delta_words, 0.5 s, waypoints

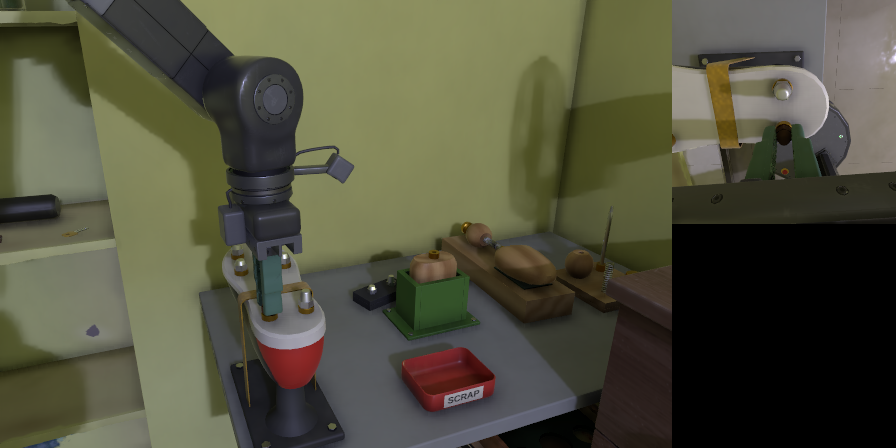R -79 284 519, 1 100 0, 40 -1 -92, 14. Camera 479, 0 35 94, 100 1 0

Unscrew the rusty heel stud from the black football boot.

R left 2 away 1 cw 8 open 11
